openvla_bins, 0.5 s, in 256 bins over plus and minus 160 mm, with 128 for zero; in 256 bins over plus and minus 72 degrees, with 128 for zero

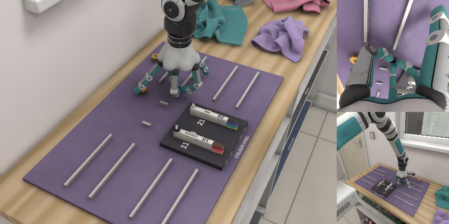R 26 -61 1094, -1 75 66, 41 61 -68, 12, tips 0 -13 132, 104 -34 137, 9 12 132, -9 12 132, -104 -34 137. Base. Camera 713, 1 -74 -67

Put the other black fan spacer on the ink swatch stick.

141 124 85 128 184 178 0 128 128 128 121 130 132 128 128 128 128 128 128 128 128 128 128 128 128
